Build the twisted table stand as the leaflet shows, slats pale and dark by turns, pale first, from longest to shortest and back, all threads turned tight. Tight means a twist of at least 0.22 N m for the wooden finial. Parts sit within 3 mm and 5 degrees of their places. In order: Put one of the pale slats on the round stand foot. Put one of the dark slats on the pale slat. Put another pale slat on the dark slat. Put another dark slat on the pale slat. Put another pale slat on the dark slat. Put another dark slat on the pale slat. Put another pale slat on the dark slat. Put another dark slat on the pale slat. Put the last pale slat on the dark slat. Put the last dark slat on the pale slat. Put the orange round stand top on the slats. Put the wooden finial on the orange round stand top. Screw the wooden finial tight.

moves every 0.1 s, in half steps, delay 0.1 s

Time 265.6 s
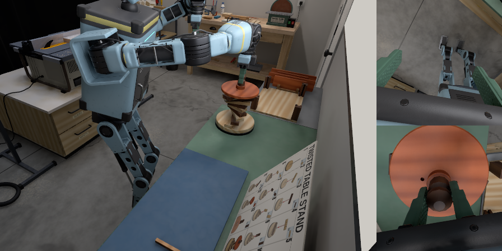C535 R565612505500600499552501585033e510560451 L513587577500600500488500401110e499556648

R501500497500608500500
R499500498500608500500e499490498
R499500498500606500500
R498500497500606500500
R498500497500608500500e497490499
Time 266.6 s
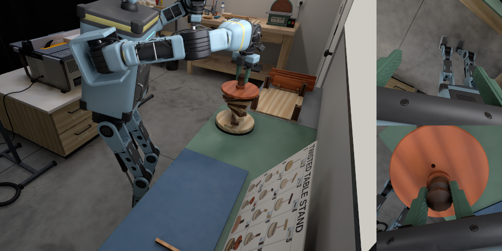C535 R566612505501600499555499417033e509556452 L513587577500600500488500401110e499556648

R497500499500606500500e498488504
R497500499500608500500
R497500499500608500500
R497500499500608500500e498488504
R497500499500608500500
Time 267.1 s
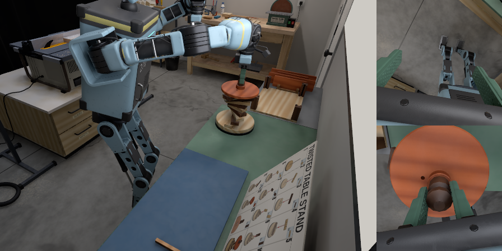C535 R566612505501600499459499409033e508553453 L513587577500600500488500401110e499556648

R497500499500606500500
R498500501500606500500e498486505
R498500501500606500500
R498500501500608500500
R498500501500600500500e494484506
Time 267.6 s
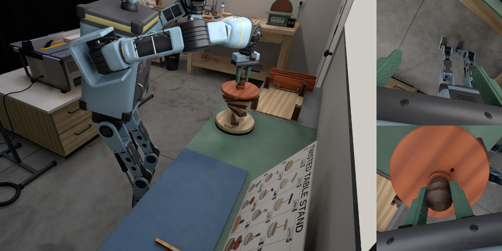C535 R566612504500600498401500485033e508550454 L513587577500600500488500401110e499556648

R498500501500568500500
R500500500500534500510
hold
hold
hold
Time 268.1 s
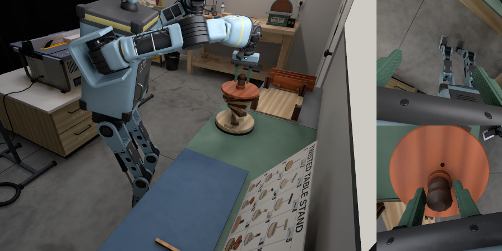C535 R565612504500600498404500528043e507549455 L513587577500600500488500401110e499556648

R500500500500492500500
R498500501500456500500
R498500501500416500500
R500500500500396500500e502510495
R501500497500394500500
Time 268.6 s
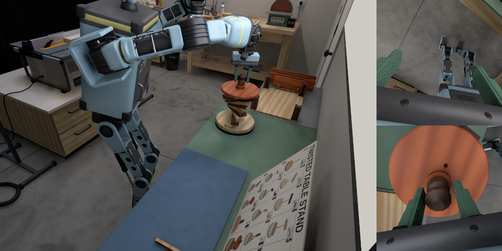C535 R565612505500600498401500486043e508551454 L513587577500600500488500401110e499556648

R500500500500394500500
R500502500500394500500e502510496
R500500500500392500500
R500498500500392500500
R499502498498392501500e503510498
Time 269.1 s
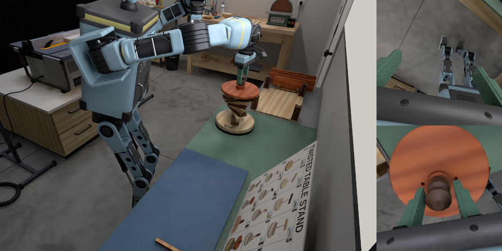C535 R565612505501600499459499409043e508554453 L513587577500600500488500401110e499556648

R499500498498394501500
R500500500500394500500
R500500500500394500500e501508497
R500500500500392500500
R500500500500392500500
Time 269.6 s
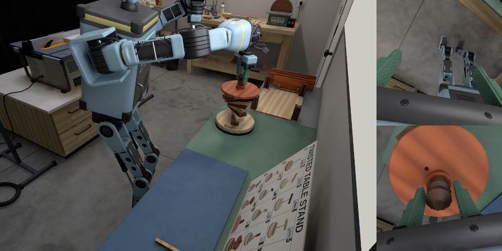C535 R565612504501600499554498416043e509556452 L513587577501600500488500401110e499556648

R500502500500394500500e502508496
R502500499500394500500
R500498500500394500500
R500500500500392500500e500504500
R500500500500392500500
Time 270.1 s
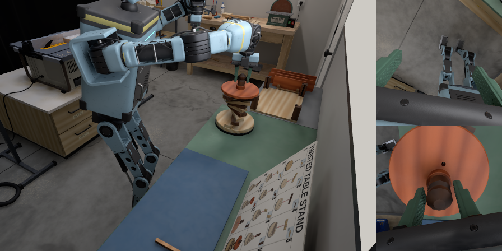C535 R565612504501600499600499500043e509559451 L513587577500600500488500401110e499556648

R500500500500392500500
R500502500500394500500e502506499
R502500499499394498500
R500500500499394498500
R500500500500392500500e501504502
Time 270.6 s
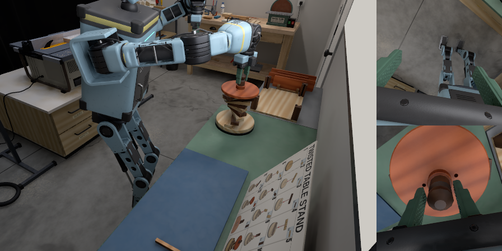C535 R565612504501600499554501584043e510561451 L513587577500600500488500401110e499556648

R500500500500392500500
R501500502500400500500
R500502500500432500500
R500500500500468500460
R500500500500488500460
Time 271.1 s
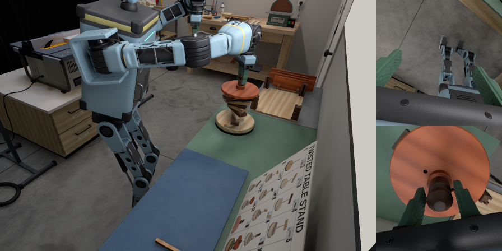C535 R565612505500600499476501597043e510562451 L513587577500600500488500401110e499556648

R500502500500498500460
R502502499500500500490
R502502499500500500490
R502502499500500500490
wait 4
R501500497500546500500e497490499
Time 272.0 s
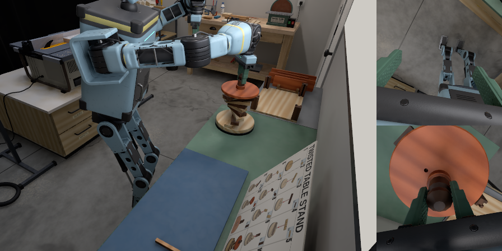C535 R565612505500600499473501596033e510562451 L513587577500600500488500401110e499556648

R501500497500590500500
R501500497500606500500
R501500497500608500500e499492498
R501500497500608500500
R501500497500608500500
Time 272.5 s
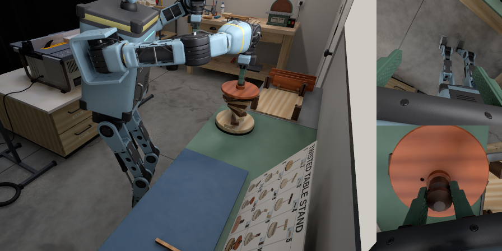C535 R565612505500600499552500586033e509560451 L513587577500600500488500401110e499556648

R500500496500608500500e499492498
R500500496500608500500
R498500497500608500500
R498500497500608500500e497490499
R498500497500608500500
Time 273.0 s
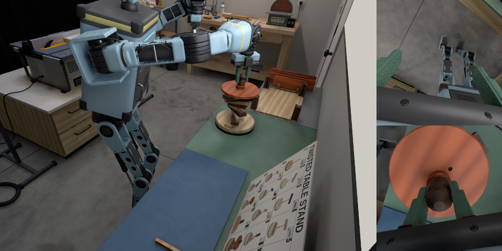C535 R566612505501600499600499503033e509558452 L513587577500600500488500401110e499556648

R498500497500608500500
R498500497500608500500e497488499
R496500498500610500500
R496500498500608500500
R496500498500608500500e497488499
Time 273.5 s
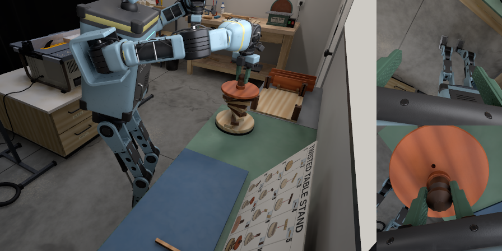C535 R566612505501600499557499418033e509556452 L513587577500600500488500401110e499556648

R496500498500608500500
R496500498500608500500
R496500498500608500500e497488502
R497500499500608500500
R497500499500608500500
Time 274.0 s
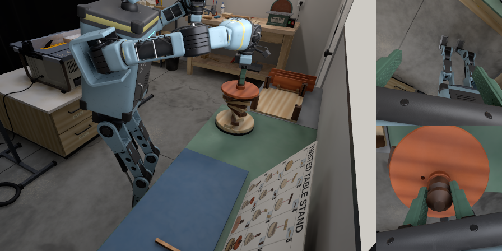C535 R566612505500600498462499408033e508554453 L513587577501600500488500401110e499556648

R497500499500606500500e498486504
R497500499500608500500
R497500499500606500500
R498500501500592500500
R498500501500574500500e496486505
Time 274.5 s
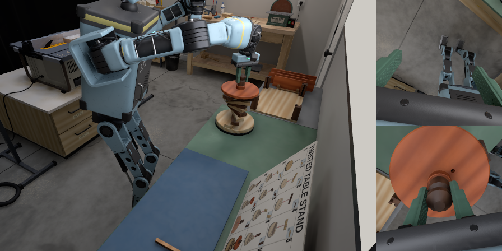C535 R566612504500600499402500479033e508551454 L513587577500600500488500401110e499556648

R498500501500556500500
R498500501500542500500
R498500501500526500500
hold
hold
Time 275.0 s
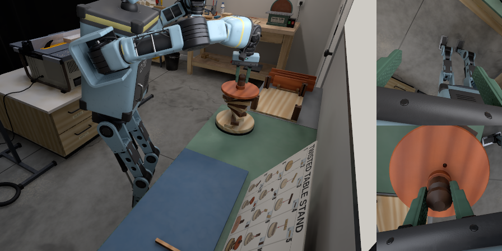C535 R566612505500600499401500517033e507549455 L513587577500600500488500401110e499556648

R499500498500504500522
hold
R500498500
hold
R501496502
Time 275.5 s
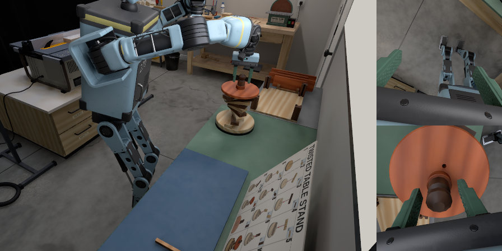C535 R565612504500600499402500518055e507549455 L513587577500600500488500401110e499556648

R500480500
R498458501
R494434501
R485422502
R470422503e480452493
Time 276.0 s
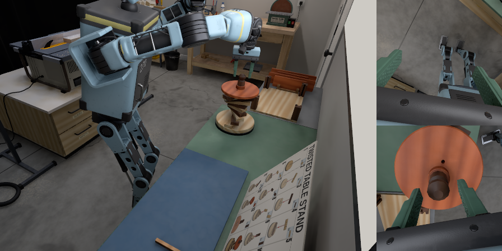C535 R564601505500600499402501519055e505544455 L513587577500600500488500401110e499556648

R457434506e477450488
R460450507
R471468505
R486484503
hold
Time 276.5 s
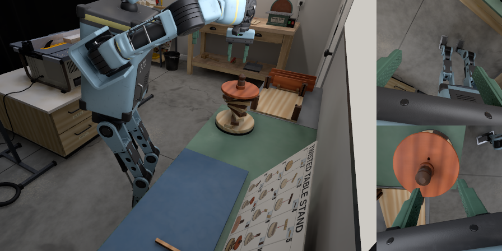C535 R556587506501600499402501519055e501535452 L513587577500600500488500401110e499556648

R500500500
hold
hold
hold
hold
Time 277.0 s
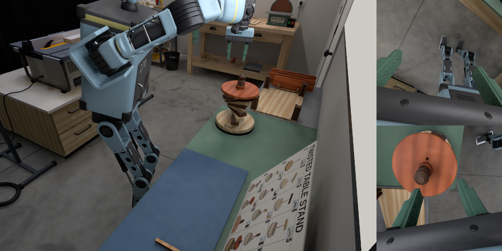C535 R555587506500600499402501519055e501535452 L513587577500600500488500401110e499556648

hold
hold
hold
hold
hold
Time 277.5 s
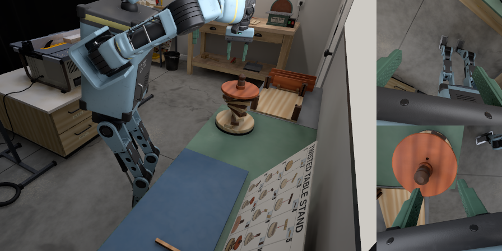C535 R555587506500600499402500519055e501535452 L513587577500600500488500401110e499556648

hold
hold
hold
hold
hold
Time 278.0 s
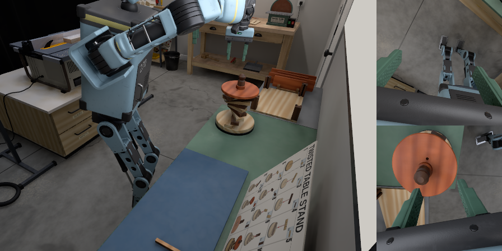C535 R555587506500600499402500519055e501535452 L513587577500600500488500401110e499556648

done
